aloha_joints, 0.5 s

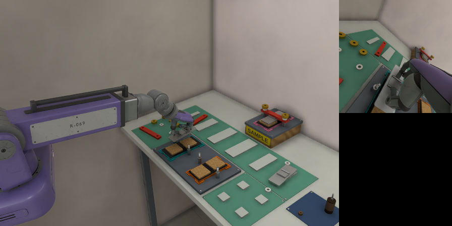R joints -17 81 35 -3 -44 5, 643 187 68, 0 1 -100, 97 23 0, 9, tips 18 26 104, 18 68 105, 7 33 70, -8 29 65, -17 31 57. Torso joints 703. Base. Camera 287 -789 766, 26 83 -50, 94 -34 -7
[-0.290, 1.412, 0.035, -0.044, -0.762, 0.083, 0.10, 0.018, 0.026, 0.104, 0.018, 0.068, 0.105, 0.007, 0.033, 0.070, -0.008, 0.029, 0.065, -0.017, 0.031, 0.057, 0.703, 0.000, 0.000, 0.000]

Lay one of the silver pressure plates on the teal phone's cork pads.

[-0.252, 1.352, 0.022, -0.011, -0.709, 0.021, 0.00, 0.018, 0.030, 0.103, 0.019, 0.064, 0.103, 0.007, 0.032, 0.070, -0.008, 0.029, 0.063, -0.016, 0.031, 0.057, 0.703, 0.000, 0.000, 0.000]
